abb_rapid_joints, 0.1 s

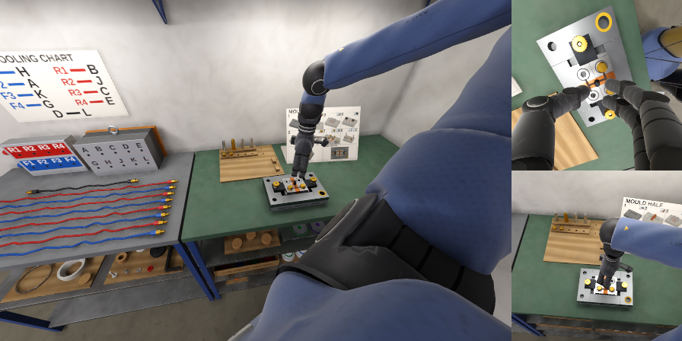R joints 13 125 -26 135 -59 19 7, 387 -579 140, -3 4 -100, -50 86 5, 21, tips 0 -23 176, 15 22 178, -15 20 177. Torso joints 663. Base. Head -44 40. Camera 111 -66 609, 55 -52 -65, -69 -72 0
MoveAbsJ [13.4,125.1,-26.3,135.3,-58.8,19.5,7.5], vmax, fine, tool0;
g_MoveTo 21.0;
Set_thumb [0.0,-22.7,175.9];
Set_index [15.2,21.6,177.6];
Set_middle [-15.2,20.1,177.2];
Set_torso [663.2];
Set_base [0.0,0.0,0.0];
Set_head [-43.6,40.1];

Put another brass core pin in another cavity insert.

MoveAbsJ [5.4,123.1,-15.8,131.9,-61.2,19.8,23.1], vmax, fine, tool0;
g_MoveTo 23.4;
Set_thumb [0.0,-23.7,176.9];
Set_index [15.2,22.5,177.6];
Set_middle [-15.2,22.4,177.7];
Set_torso [664.1];
Set_head [-43.5,40.1];
